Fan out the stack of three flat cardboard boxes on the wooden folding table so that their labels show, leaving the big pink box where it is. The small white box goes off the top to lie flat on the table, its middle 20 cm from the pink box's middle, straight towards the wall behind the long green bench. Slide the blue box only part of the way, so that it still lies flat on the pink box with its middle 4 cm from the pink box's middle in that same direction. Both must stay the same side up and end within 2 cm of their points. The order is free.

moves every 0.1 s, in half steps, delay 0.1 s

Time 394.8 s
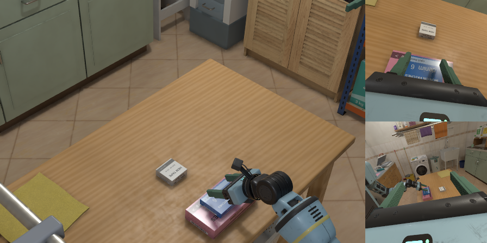C542 R614692597423506436436499577110e715736616 L539793507442560555569500572070e617777421

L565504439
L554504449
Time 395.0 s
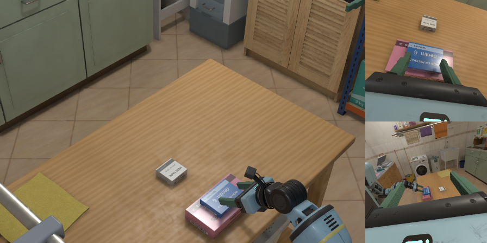C542 R614692597423506436436499577110e715736616 L545794501442560555569500572070e625776413

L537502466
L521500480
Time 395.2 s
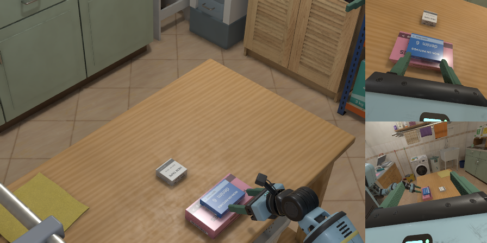C542 R614692597423506436436499577110e715736616 L552794494442560555569500572070e632774408

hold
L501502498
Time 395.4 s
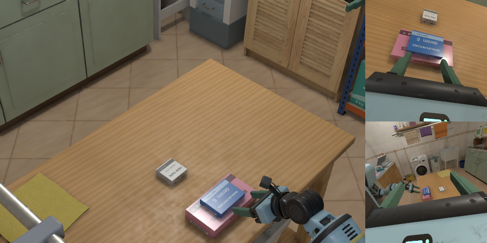C542 R614692597423506436436499577110e715736616 L554794493442560555569500572070e635773405

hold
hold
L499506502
